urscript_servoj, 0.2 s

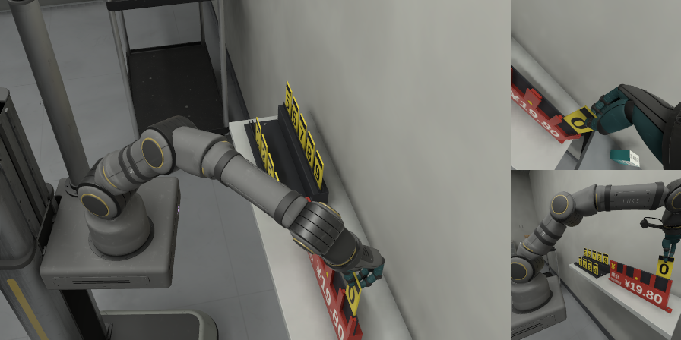R joints 21 36 -25 59 43 70 -61, 543 -250 219, -6 -2 -100, 97 22 -6, 0, tips 13 31 104, 17 44 103, 4 44 103. Torso joints 527. Base. Camera 356 -789 1057, 1 70 -72, 100 -2 0
servoj([0.3746, 0.6235, -0.4324, 1.0327, 0.7505, 1.2201, -1.0714])
rq_move(255)
set_thumb([0.013, 0.031, 0.104])
set_index([0.017, 0.044, 0.103])
set_middle([0.004, 0.044, 0.103])
set_torso([0.527])
set_base([0.000, 0.000, 0.0000])

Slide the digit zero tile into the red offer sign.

servoj([0.3718, 0.6215, -0.4297, 1.0594, 0.7532, 1.1994, -1.0821])
set_thumb([0.012, 0.038, 0.102])
set_index([0.017, 0.041, 0.102])
set_middle([0.004, 0.041, 0.101])
